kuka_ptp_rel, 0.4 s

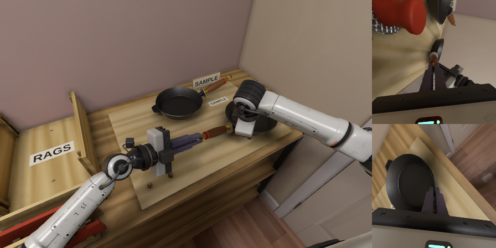R joints 45 47 -52 102 -144 100 168, 507 -360 39, 24 -36 -90, -72 55 -41, 5. L joints 29 13 -52 89 -106 31 67, 494 -160 88, 32 -91 -26, 44 -10 89, 5. Torso joints 371. Head -16 46. Camera 148 -22 541, 67 -19 -72, -27 -96 0

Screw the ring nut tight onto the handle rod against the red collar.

R: PTP_REL {A1 -0.04, A2 0.01, A3 0.02, A4 -0.21, A5 0.03, A6 -0.19, A7 -0.12}
R: GRIP(0.0)
L: PTP_REL {A1 -0.29, A2 0.88, A3 0.28, A4 1.09, A5 -0.04, A6 0.32, A7 0.42}
L: GRIP(0.0)
